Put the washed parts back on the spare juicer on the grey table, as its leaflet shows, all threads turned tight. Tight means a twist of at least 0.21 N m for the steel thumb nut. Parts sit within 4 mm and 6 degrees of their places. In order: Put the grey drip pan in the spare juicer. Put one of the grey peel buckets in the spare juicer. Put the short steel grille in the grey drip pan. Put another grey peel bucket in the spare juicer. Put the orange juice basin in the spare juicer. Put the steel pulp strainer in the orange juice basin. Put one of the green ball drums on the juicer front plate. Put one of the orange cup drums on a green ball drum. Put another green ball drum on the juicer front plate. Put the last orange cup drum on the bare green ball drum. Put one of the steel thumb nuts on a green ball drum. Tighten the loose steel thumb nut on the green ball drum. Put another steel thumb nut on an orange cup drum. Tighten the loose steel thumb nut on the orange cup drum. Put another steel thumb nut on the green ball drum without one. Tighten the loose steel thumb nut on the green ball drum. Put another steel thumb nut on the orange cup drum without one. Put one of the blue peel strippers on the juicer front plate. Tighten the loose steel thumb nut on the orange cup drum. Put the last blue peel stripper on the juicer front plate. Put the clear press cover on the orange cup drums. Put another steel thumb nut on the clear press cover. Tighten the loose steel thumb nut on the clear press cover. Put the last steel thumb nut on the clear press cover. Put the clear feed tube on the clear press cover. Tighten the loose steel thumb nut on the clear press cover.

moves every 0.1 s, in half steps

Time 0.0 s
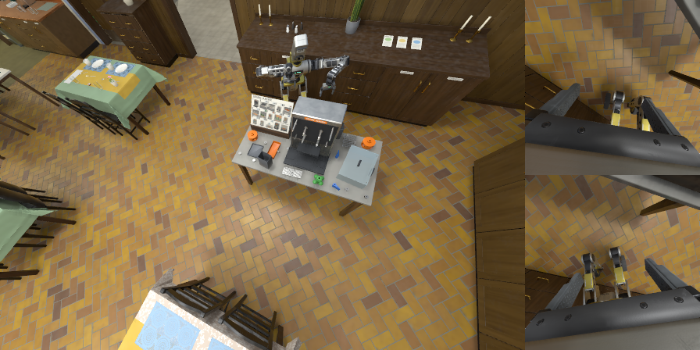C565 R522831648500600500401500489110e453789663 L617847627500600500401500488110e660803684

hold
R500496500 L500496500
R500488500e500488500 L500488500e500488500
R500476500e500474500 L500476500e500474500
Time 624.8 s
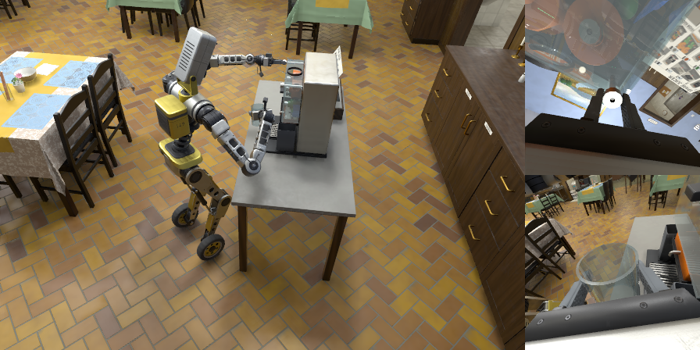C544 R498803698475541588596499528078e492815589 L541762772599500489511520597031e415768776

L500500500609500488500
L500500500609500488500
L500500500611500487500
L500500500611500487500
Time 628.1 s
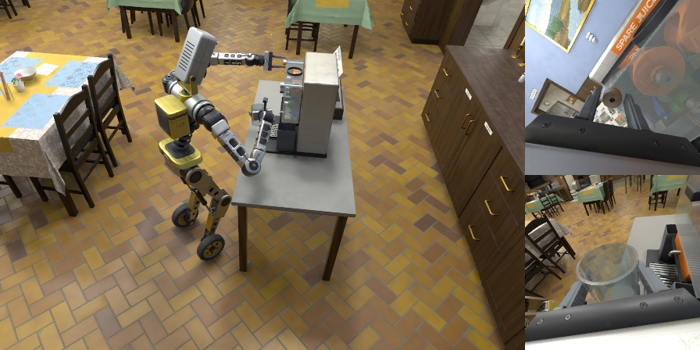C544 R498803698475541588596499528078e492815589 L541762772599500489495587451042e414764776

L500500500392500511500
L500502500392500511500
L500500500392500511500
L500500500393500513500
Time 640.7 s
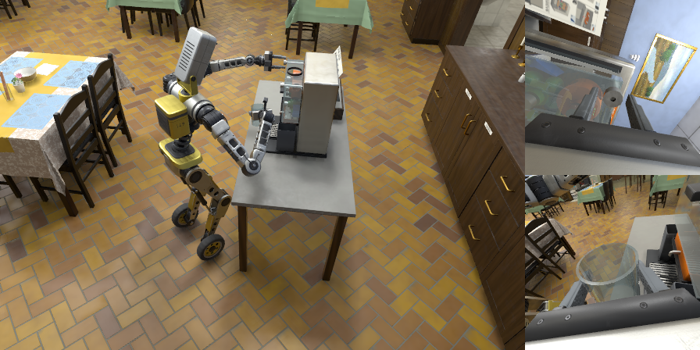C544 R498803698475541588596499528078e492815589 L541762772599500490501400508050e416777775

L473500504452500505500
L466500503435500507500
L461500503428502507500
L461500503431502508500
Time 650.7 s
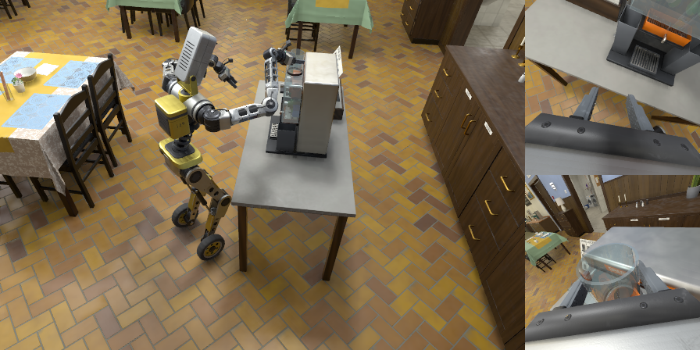C544 R557740738577534554555507417078e514765651 L464806776564576503506499400050e360782784

R502502499500500496500
R497502499499500494500
R494504501498500492500
R494504501499500489500
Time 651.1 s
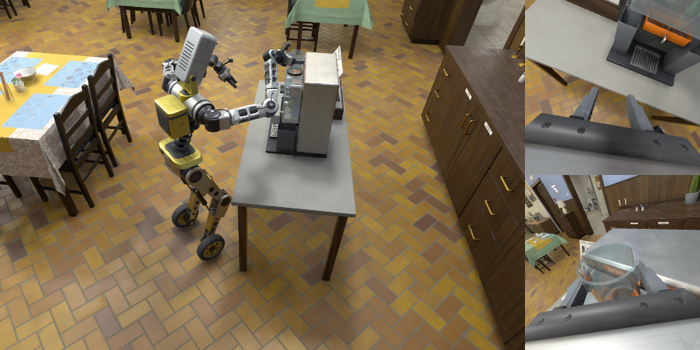C544 R557740738578531554556504417078e514766650 L464806776564576503506499400050e360782784

R494504501499500489500
R494504501499500494500
R496502500500500496500
hold
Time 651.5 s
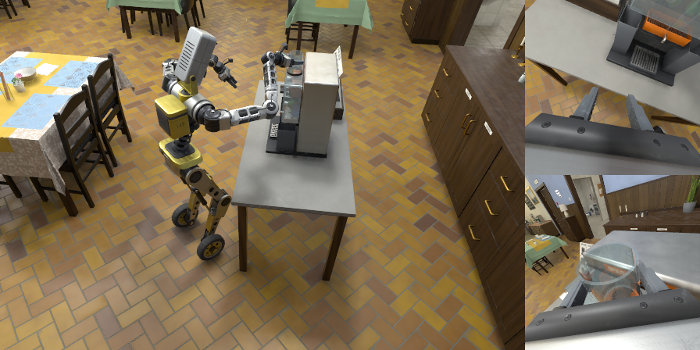C544 R556741738580526554556501417078e514768649 L464806776564576503506499400050e360782784

hold
hold
R498500501
R498502501
R498504501
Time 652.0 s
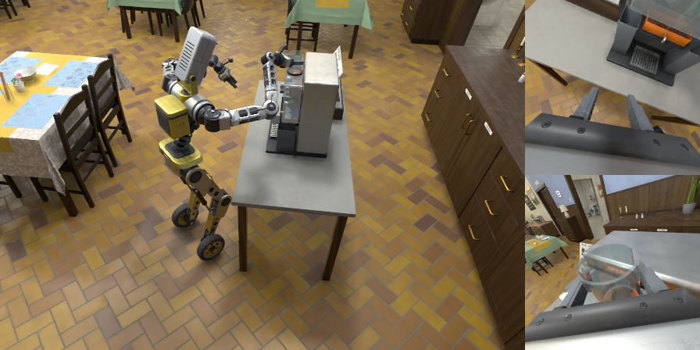C544 R556742738580526554556500417078e515768649 L464806776564576503506500400050e360782784

R498506501
R496504502
R496504500
hold
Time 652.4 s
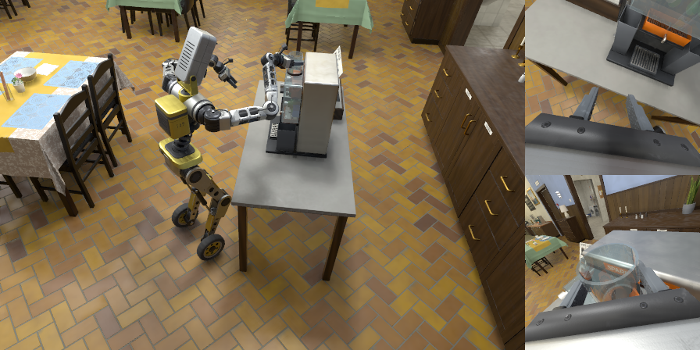C544 R556742738580525554556500417078e515769649 L464806776564576503506499400050e360782784

hold
R496502502498500501526
hold
hold
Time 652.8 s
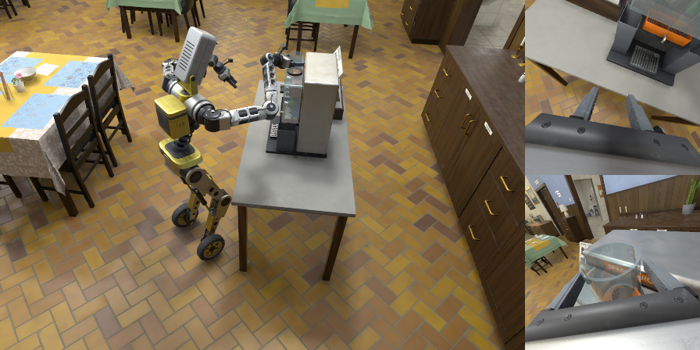C544 R555743738580526554556499417104e515769649 L464806776564576503506499400050e360782784

R502500499
R501498497
R493496494
R487494491
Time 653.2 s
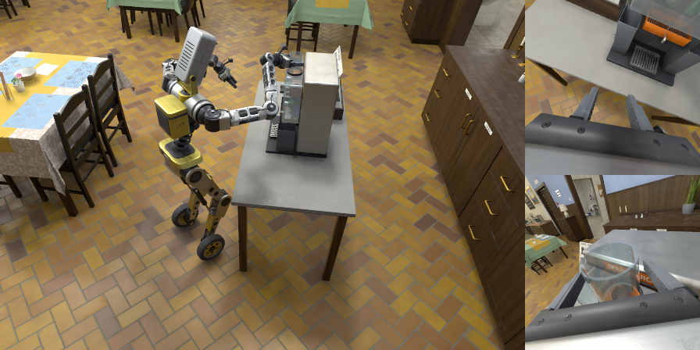C544 R554742738580526554556500417104e515768649 L464806776564576503506499400050e360782784

R477490484
R470486479
R467482476
R467482476
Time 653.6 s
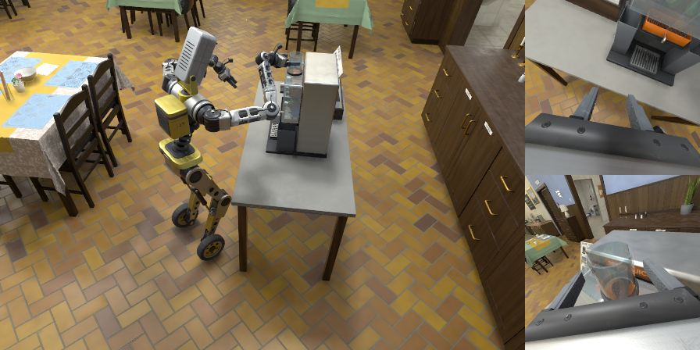C544 R547739733580526554556500417104e515768647 L464806776564576503506499400050e360782784

R465482477
R465484477
R467484476
R469484477e502486490
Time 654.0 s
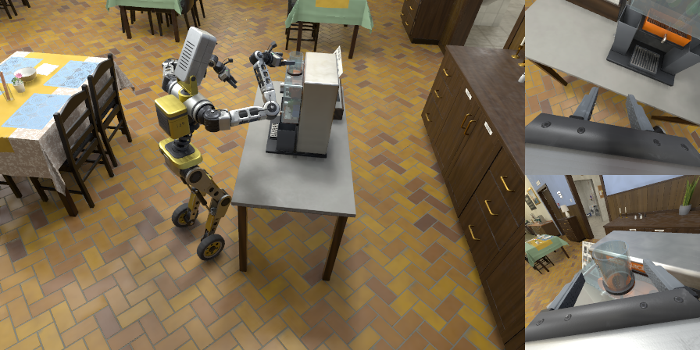C544 R540735728580526554556500417104e516766645 L464806776564576503506499400050e360782784

R476486482
R484492490
R491496495
hold
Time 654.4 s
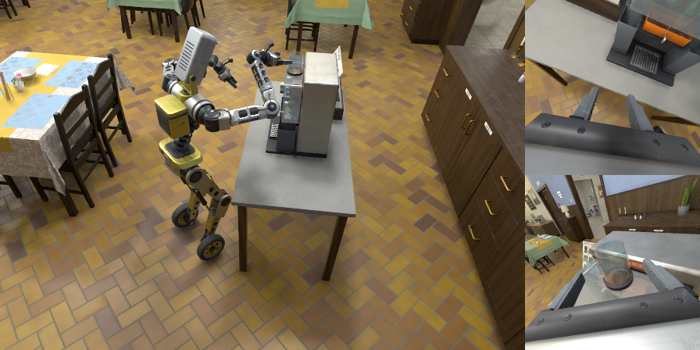C544 R537733725580526554556500417104e516764644 L464806776564576503506499400050e360782784

hold
hold
R491512485495494504500
R477526465489488510500
R462542438480480514500
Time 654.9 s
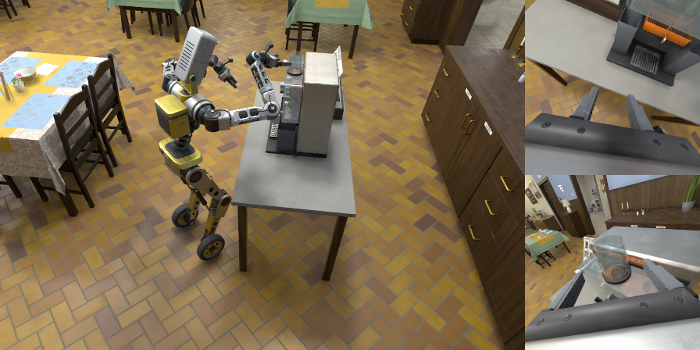C544 R534736722577531556559498420104e517766641 L464806776564576503506499400050e360782784

R449554420474472519500
R444562409470468521500e509506407
R440564407470466521500e503490384
R440564405471466523500e495500387
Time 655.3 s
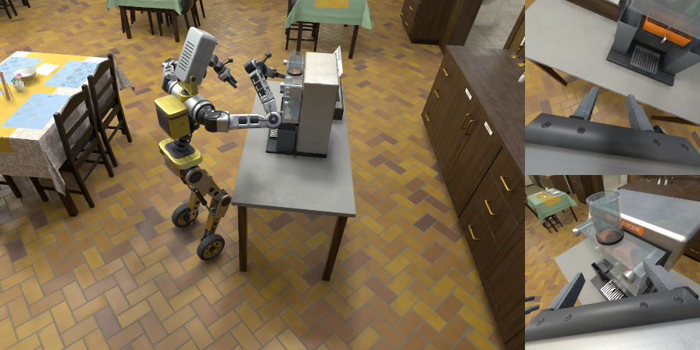C544 R522749703557553563577493436104e518768621 L464806776564576503506499400050e360782784

R438562406474464524500e486512400
R438562406475462523500
R442558410477464522500
R453544429482472517500
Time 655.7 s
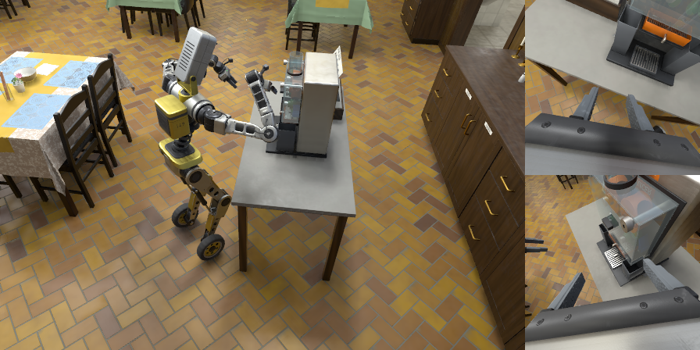C544 R509762682530571563592497461104e514772599 L464806776564576503506499400050e360782784

R467528454488480512500
R484516476492490506500
hold
R500500500
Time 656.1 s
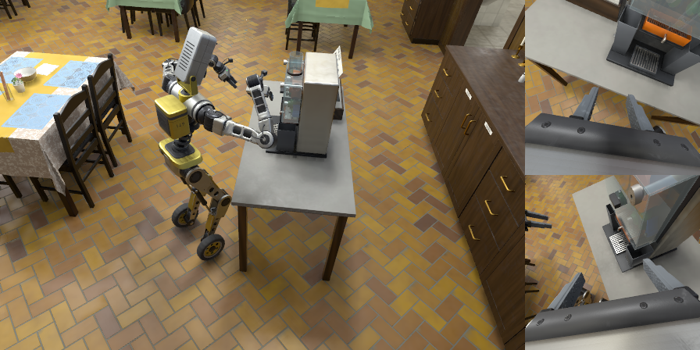C544 R504766676520577561595500469104e511773592 L464806776564576503506499400050e360782784

hold
hold
hold
hold
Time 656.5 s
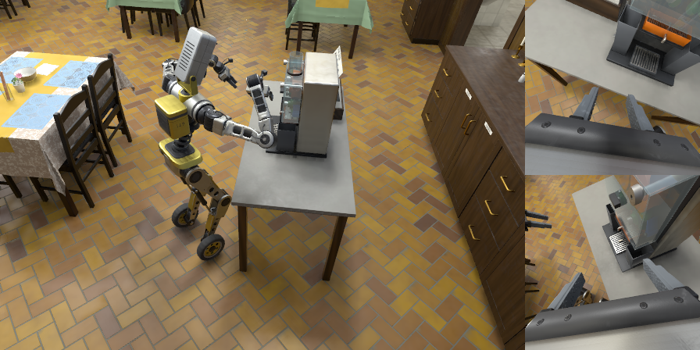C544 R504766676520577561595500469104e511773593 L464806776564576503506500400050e360782784

hold
hold
hold
hold
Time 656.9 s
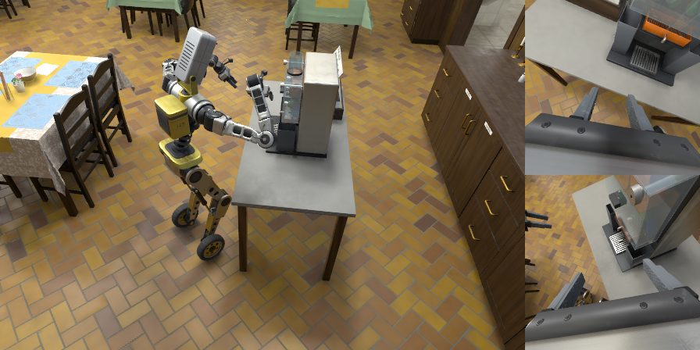C544 R504766676520577561595500469104e511773593 L464806776564576503506500400050e360782784

done
